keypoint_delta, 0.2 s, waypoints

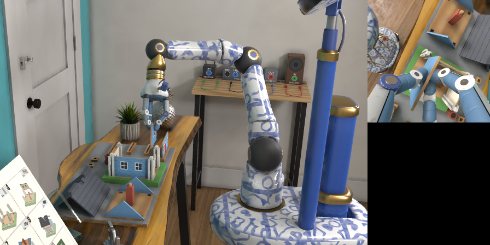R -84 558 1505, -2 89 -46, -99 4 12, 1, tips 0 -10 147, 6 5 146, -6 5 146. Base. Camera 753, 1 34 94, 100 -3 0

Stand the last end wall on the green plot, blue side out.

R501511496495500499504499498t500514493i489490492m510491493 B500500500
